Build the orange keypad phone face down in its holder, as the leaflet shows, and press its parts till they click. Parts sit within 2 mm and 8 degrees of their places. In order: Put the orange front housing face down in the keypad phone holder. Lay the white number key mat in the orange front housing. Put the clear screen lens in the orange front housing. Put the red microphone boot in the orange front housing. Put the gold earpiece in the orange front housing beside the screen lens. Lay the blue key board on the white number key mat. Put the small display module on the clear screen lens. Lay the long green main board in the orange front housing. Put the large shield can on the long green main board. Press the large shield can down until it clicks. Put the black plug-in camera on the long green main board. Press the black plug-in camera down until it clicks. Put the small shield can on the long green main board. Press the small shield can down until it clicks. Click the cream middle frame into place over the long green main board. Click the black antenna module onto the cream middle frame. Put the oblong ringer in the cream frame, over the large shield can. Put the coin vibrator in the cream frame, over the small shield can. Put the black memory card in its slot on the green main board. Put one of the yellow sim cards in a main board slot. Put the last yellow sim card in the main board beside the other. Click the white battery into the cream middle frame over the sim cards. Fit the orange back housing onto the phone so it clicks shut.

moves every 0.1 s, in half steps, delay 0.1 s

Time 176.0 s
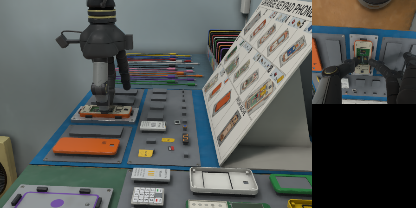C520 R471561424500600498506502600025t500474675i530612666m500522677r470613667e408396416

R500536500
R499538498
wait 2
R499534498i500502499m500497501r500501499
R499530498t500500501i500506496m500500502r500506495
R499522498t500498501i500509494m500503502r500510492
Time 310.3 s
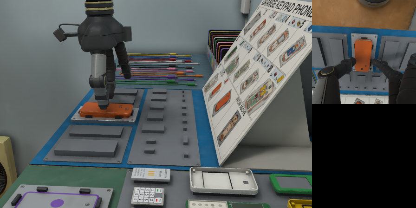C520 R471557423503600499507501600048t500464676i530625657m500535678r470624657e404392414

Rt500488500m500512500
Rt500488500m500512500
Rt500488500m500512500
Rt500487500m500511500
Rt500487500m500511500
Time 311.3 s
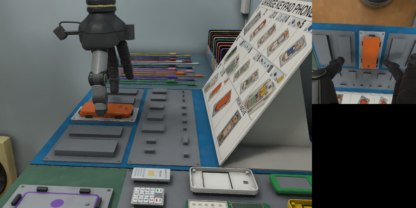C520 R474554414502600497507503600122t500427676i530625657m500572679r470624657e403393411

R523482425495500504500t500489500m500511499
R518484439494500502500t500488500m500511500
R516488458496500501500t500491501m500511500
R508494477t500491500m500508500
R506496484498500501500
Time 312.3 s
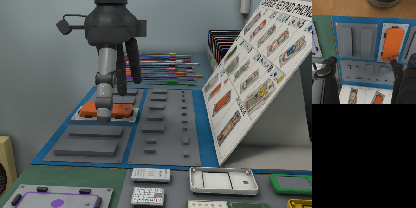C520 R479551399500600493507507600152t500408676i530625657m500591678r470624657e402395406

hold
hold
R484502511
R468504521
R463504525
R470502521
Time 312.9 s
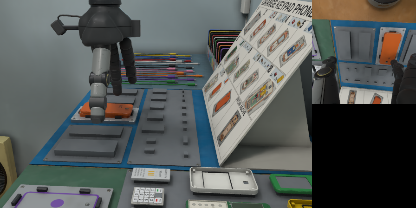C520 R474551402500600493507507600152t500408676i530625657m500591678r470624657e401392407

R480502516
R488502509
R493502506
R497502503
hold
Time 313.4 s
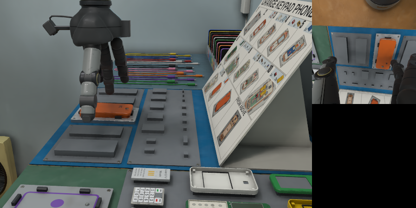C520 R471552404500600493507507600152t500408676i530625657m500591678r470624657e400391409

hold
hold
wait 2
R499512498
R499526498
R499532498
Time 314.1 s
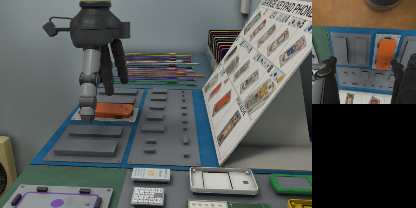C520 R471554404499600493507507600152t500408676i530625657m500591678r470624657e402392408

R500526500
R498516501
R500510500
R500504500
hold
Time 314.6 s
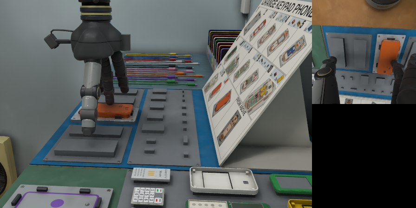C520 R471559404499600493507507600152t500408676i530625657m500591678r470624657e404395408

R496500501
R494500502
R492500502
R492502502m500499500
hold
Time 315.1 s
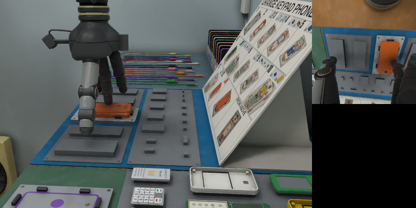C520 R470559404500600493507507600152t500408676i530625657m500591678r470624657e403394408

hold
hold
R500496500
R500492500
R500484500
R500476500
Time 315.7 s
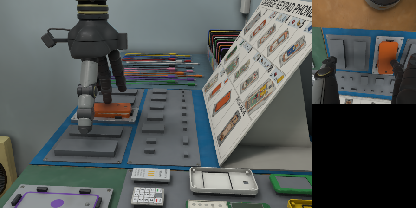C520 R469557404500600493507507600152t500408676i530625657m500591678r470624657e402393409

R500472500
R498474501
R498482501
R500490500
hold
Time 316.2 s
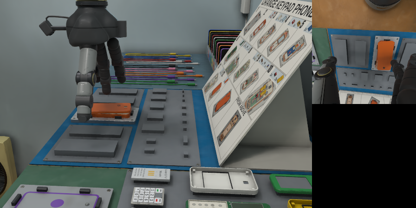C520 R469552404500600493507507600152t500408676i530625657m500591678r470624657e400390409

hold
hold
R485506492500496500500
R471514483500494500500
R461518478500492500500
R465516478500492500500
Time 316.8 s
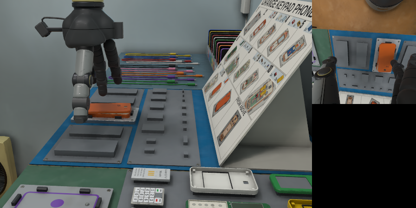C520 R467553403500600493505507600152t500408676i530625657m500591678r470624657e399390408

R473516485500494500500
R485516490
R493514496500498500500
R498510499
hold
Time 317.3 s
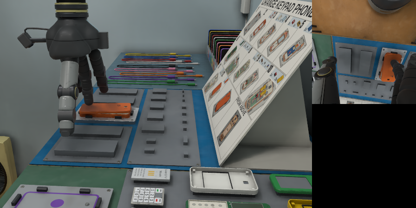C520 R461557399500600493500507600152t500408676i530625657m500591678r470624657e398390405

R501502502500502500500
R495500505500508500500
R492500508500514500500
R490500509500518500500
R490500509500518500500
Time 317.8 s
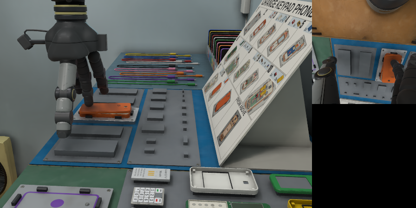C520 R460558400500600493507507600152t500408676i530625657m500591678r470624657e399390407

R493500504500512500500
hold
hold
hold
R501496502
R501490502
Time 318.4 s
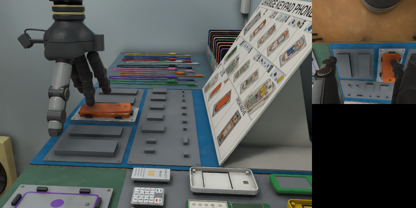C520 R459558401499600493514507599152t500408676i530625657m500591678r470624657e399389408

R500482500
R500476500
R500474500
R498478501
R498484499
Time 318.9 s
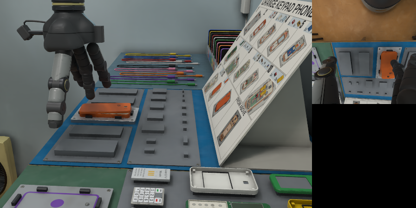C520 R459553401499600493514507599152t500408676i530625657m500591678r470624657e396387409

R499488498
hold
hold
hold
R505502511500498500500t500501500m500498500
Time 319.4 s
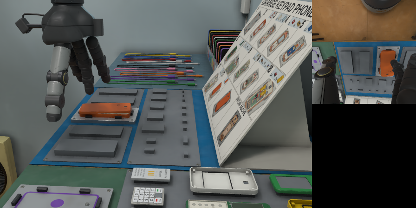C520 R459551401499600493514507599152t500408676i530625657m500591678r470624657e395385409

R510502520502496499500t500505500m500494500
R513504523502494499500t500508500m500492500
R512504522t500510500m500490500
R512504522502496499500t500510499m500490500
R513502523502494499500t500509499m500490500
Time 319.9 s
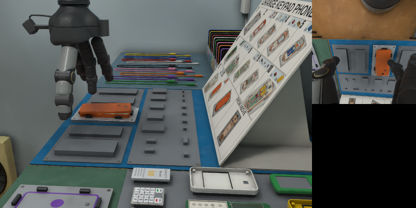C520 R461552407500600494510506599135t500419677i530625657m500577678r470624657e397386410

R512502522502494501500t500507500m500490500
R512502522502494501500t500506500m500489500
R513504523502496499500t500506500m500489500
R513504523502496499500t500507500m500489500
R513504523502494499500t500508500m500489500
